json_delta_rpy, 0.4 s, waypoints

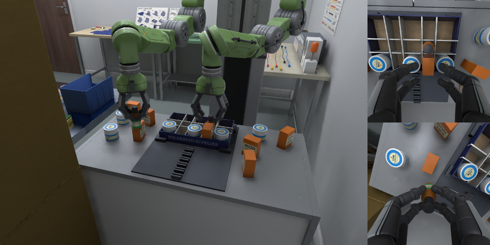R 577 -266 132, 0 0 -100, -50 87 0, 8, tips 19 -11 145, 18 12 145, -18 11 146, -18 -11 145. L 484 -32 115, -1 -1 -100, 0 100 -1, 39, tips 18 27 147, 18 -28 147, -18 -28 147, -18 27 147. Base. Camera 1230 110 522, -83 -26 -50, -30 96 -1

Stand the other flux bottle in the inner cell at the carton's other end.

{"right": {"position": {"x": 0.9, "y": 3.0, "z": 0.4}, "rotation": {"roll": -0.1, "pitch": 0.0, "yaw": 0.0}, "grip": 0.00, "thumb": {"thumb_x": -0.4, "thumb_y": 4.7, "thumb_z": -1.9}, "index": {"index_x": 1.0, "index_y": -7.3, "index_z": -2.9}, "middle": {"middle_x": 1.0, "middle_y": -6.5, "middle_z": -2.3}, "ring": {"ring_x": 1.0, "ring_y": 6.1, "ring_z": -2.2}}, "left": {"position": {"x": 0.4, "y": 2.5, "z": -0.1}, "rotation": {"roll": -0.1, "pitch": 0.0, "yaw": 0.0}, "index": {"index_x": 0.0, "index_y": -0.5, "index_z": -0.1}, "middle": {"middle_x": 0.0, "middle_y": -0.5, "middle_z": -0.1}, "ring": {"ring_x": 0.0, "ring_y": 0.1, "ring_z": -0.1}}, "base": {"forward": -18.4, "left": -38.7, "turn_left": 0.2}}
